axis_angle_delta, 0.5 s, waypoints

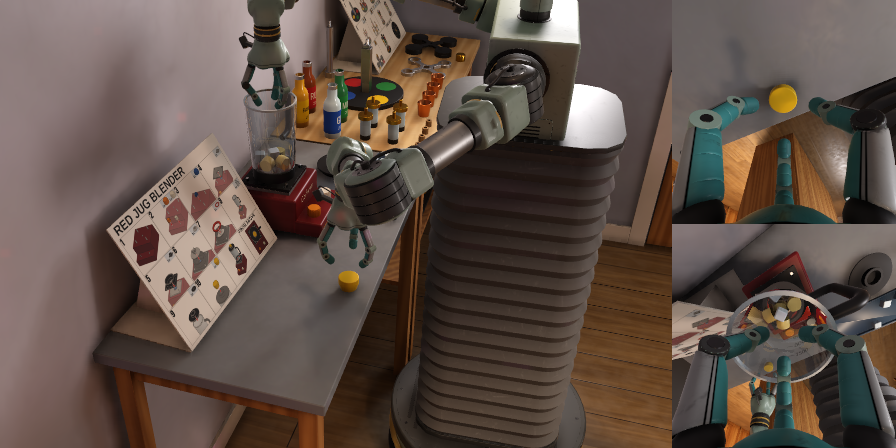R 596 20 315, 0 0 -100, -89 -45 0, 39, tips 0 -28 146, 24 14 146, -24 14 146. L 348 273 90, 0 0 -100, 0 -100 0, 64, tips 0 40 146, 35 -20 147, -34 -20 146. Base. Camera 57 1598 1084, 19 -81 -56, -97 -23 0

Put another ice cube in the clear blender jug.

right position: -2.9 -3.8 4.2; rotation: -0.01 0.01 1.00 10.5; gripper: 4.6; thumb: 0.0 -0.3 0.0; index: 0.3 0.2 0.0; middle: -0.3 0.2 0.0
left position: 0.0 0.0 0.0; gripper: 6.4; thumb: 0.0 -0.1 0.0; index: 0.0 0.1 0.0; middle: -0.1 0.0 0.1
base: 0.0 0.0 0.0
